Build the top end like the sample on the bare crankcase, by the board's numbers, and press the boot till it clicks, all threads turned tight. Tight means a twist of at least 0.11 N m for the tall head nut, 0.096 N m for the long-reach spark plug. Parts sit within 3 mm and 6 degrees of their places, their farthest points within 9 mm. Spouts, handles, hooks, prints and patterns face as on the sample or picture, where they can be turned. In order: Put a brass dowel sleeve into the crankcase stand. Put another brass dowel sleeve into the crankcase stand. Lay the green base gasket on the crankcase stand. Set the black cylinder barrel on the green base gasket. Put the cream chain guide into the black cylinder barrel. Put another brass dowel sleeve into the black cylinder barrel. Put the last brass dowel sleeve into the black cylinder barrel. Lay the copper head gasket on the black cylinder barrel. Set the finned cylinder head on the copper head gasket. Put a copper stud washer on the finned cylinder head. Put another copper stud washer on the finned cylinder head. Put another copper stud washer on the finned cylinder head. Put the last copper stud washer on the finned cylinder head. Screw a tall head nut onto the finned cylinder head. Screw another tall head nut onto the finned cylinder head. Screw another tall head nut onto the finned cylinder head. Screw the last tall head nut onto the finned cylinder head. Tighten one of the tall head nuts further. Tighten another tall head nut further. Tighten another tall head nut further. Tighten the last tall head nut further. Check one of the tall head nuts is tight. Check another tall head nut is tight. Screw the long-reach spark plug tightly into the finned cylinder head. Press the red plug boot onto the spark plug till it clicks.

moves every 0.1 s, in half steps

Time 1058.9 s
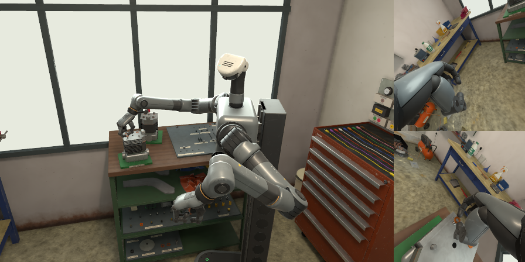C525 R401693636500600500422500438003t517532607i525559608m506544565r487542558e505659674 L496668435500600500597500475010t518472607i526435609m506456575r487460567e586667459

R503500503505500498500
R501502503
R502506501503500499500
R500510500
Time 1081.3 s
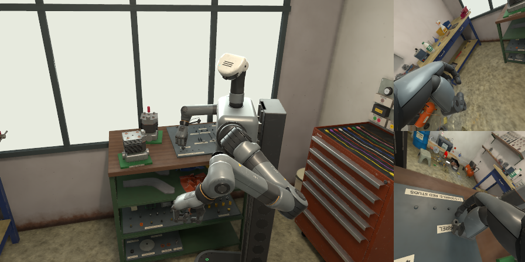C525 R481732681500600500463500407012t517527624i525566625m506543575r487540567e568663679 L496668435500600500597500475010t518472607i526435609m506456575r487460567e586667459

R500504500
hold
hold
R499506502t500503500i500498501
R499508504t500506500i500496500
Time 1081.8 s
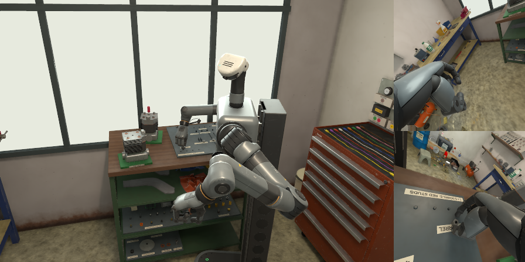C525 R481732680500600500463500407011t517527624i525565625m506543575r487540567e568663679 L496668435500600500597500475010t518472607i526435609m506456575r487460567e587667459

R501510504i500496500
R501510504502502501500t500505500i500494500
Rt500505500
Rt500505500i500494500
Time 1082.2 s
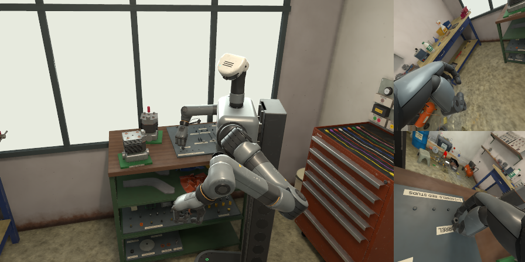C525 R481732680500600500463499407003t517533624i525563626m506543575r487540567e569663679 L496668435500600500597500475010t518472607i526435609m506456575r487460567e587667459

R500510506t499503500i499492499
R500508506t500503499i499493498m500500499r500500499
R500502506t501507497i499490496m500500497r500500497
R500494506t502511496i499487495
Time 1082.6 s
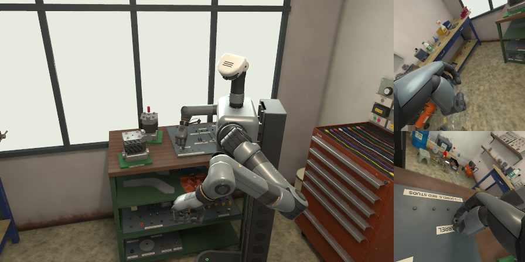C525 R481732680500600500462500407001t516534624i525560625m506544574r487540566e569663679 L496668435500600500597500475010t518472607i526435609m506456575r487460567e587667459

R499478504i499489496m500500497r500500497
R496460499t502512496m500500497r500500497
R482434492t503511497i499489496m500500497r500500497
R462412487m500500497r500500497e482472517
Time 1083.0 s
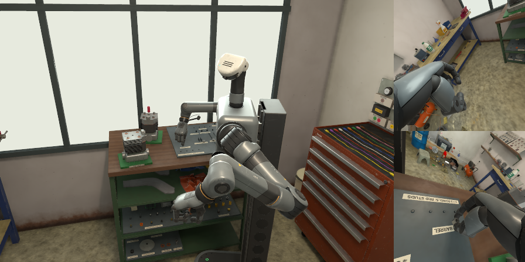C525 R480723680500600500462500407000t515535623i525560625m506544570r487540562e569660680 L496668435500600500597500475010t518472607i526435609m506456575r487460567e586667459

R439406481e458470524
R422412475498500499500m500500497r500500497e441476524
R407418470e422478524
R401428468m500500497r500501498e413480519
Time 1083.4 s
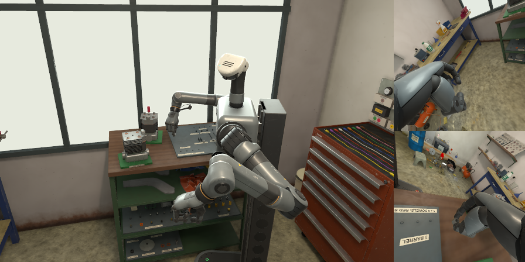C525 R466706676500600500463500407000t516535623i525559625m506544567r487540559e557655685 L496668435500600500597500475010t518472607i526435609m506456575r487460567e586667459

R397436467499500502500e407482512
R395440466
R393446466m500501498r500501499
R390450464497500501500
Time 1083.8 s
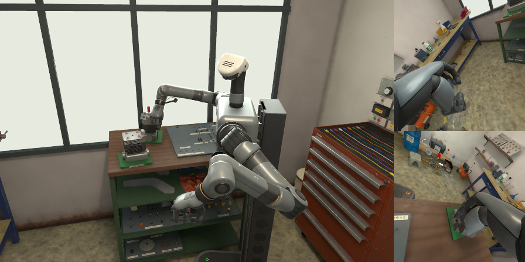C525 R441691668500600500463500407001t516535623i525559625m506544565r487542558e535652687 L496668435500600500597500475010t518472607i526435609m506456575r487460567e587667459

R388458462
R387466461
R400486466
R422506473
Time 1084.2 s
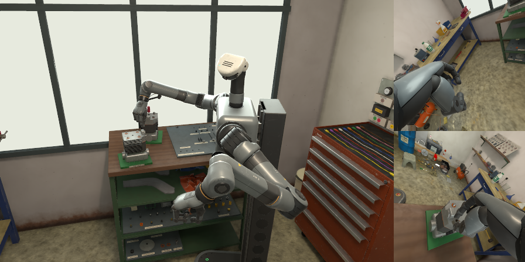C525 R418684660501600498463499407001t516535623i525559625m506545563r487542557e510653679 L496668435500600500597500475010t518472607i526435609m506456575r487460567e587667459

R455518484
R483522494
R498518499
R500510500
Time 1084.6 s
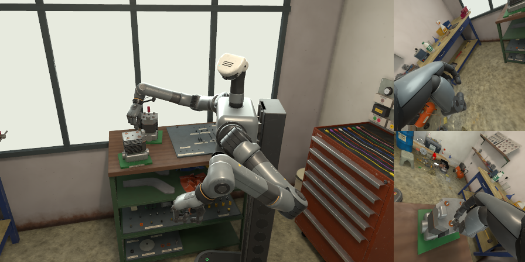C525 R412687658500600499463499407001t516535623i525559625m506545563r487542557e505654676 L496668435500600500597500475010t518472607i526435609m506456575r487460567e587667459

R498506499499500502500
Rt504511497r500501499
R500500500
hold
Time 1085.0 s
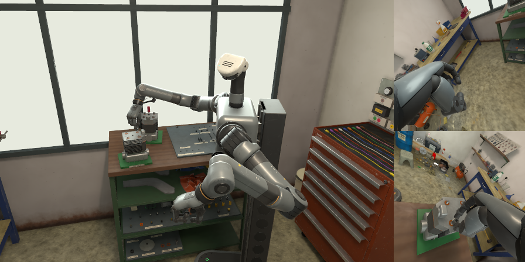C525 R412688658499600498463498407001t517535624i525559625m506545563r486543556e505655675 L496668435500600500597500475010t518472607i526435609m506456575r487460567e586667459

hold
hold
Rt504517494i499484494r500500501
R500500500497500501500t504518494i499483494
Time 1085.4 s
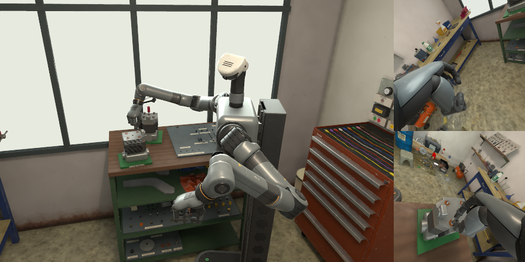C525 R412688658499600498463498407001t517535623i525559625m506545563r486543556e505655676 L496668435500600500597500475010t518472607i526435609m506456575r487460567e586667459

R500502500497500503500i499483493
R500504500
R500506500
R500508500r500500499
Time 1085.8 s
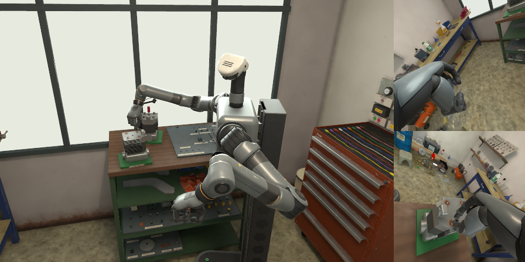C525 R412689658498600497463496407000t517535623i525559625m506545563r486543557e506656676 L496668435500600500597500475010t518472607i526435609m506456575r487460567e586667459

R500510500
R500508500
R502506501
hold
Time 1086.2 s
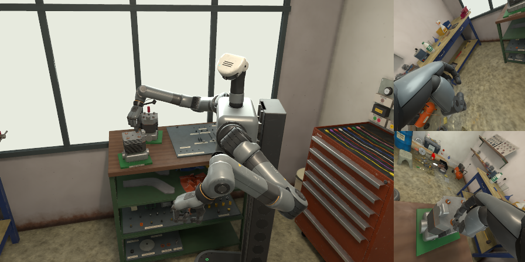C525 R412690658498600497463496407000t516535623i525560625m506545563r486543556e506656676 L496668435500600500597500475010t518472607i526435609m506456575r487460567e586667459

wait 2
Rt502509497i499491497
R499500502t499500500i500499500
Rt500499500i500501500
R502500501t500498500i500501500
R514502496503500497500t500498500i500501500
R525502496506500496500t500497500i500502500
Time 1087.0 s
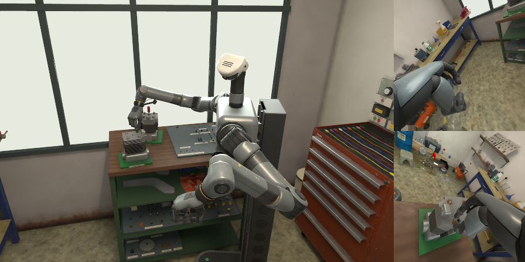C525 R414691657499600499463498407004t516533623i525562626m506545563r486543556e507656676 L496668435500600500597500475010t518472607i526435609m506456575r487460567e587667459

R513502511505500498500t501496500i501504500
R492500525i500502499m500499503r500499503
R467500516m500500506r500498506
R451500502m500500506r500499505
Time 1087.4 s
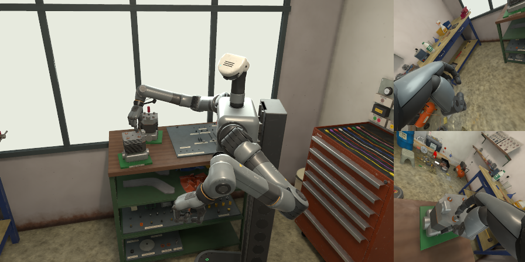C525 R411690660500600500463500407011t517529623i526569626m506544568r487541560e505655675 L497668435500600500597500475010t518472607i526435609m506456575r487460567e586667459

R461500484i499493499m500500504r500499503
R485502470r500499502
R519498469i500499500m500499503r500499503
R545496480m500500504r500499504
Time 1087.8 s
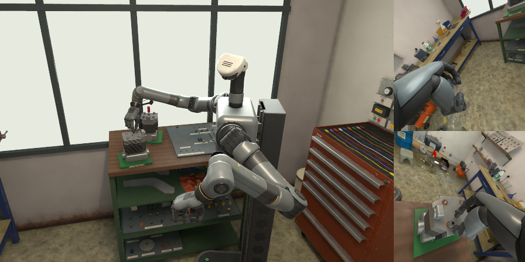C525 R410691655500600500463500407009t514528624i525564625m506543572r487540564e502656673 L496668435500600500597500475010t518472607i526435609m506456575r487460567e586667459

R549496500r500500503
R541500516t505503500
R511500529
R481500531t501501500
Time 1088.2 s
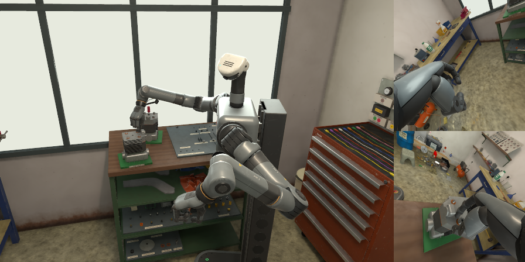C525 R416691658499600500463500407009t517528624i525564625m506544574r487540566e509657677 L496668435500600500597500475010t518472607i526435609m506456575r487460567e586667459

R458500517m500500501r500500501
R449500501
R460502486
R487502470i500497499e493500496
